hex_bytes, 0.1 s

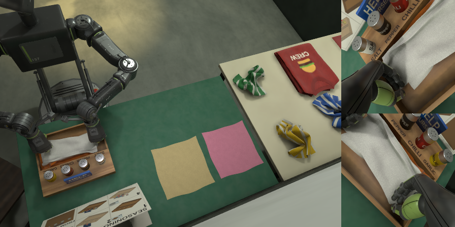R -458 1187 400, -24 91 34, 50 42 -75, 4, tips 15 37 125, 23 55 125, 6 56 125, -10 40 66, -22 39 59. L -235 1187 456, 0 90 43, -21 -42 88, 4, tips 15 -37 125, 23 -54 124, 6 -57 125, -10 -40 67, -21 -39 59. Base. Camera 1216, 10 89 44, 99 -11 0

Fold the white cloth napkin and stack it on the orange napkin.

7EE8067F9800800800F1980080080080080080080080080080080080080080080080F80E804800800800F178008008008017F280B800800800800800800800800800800800800
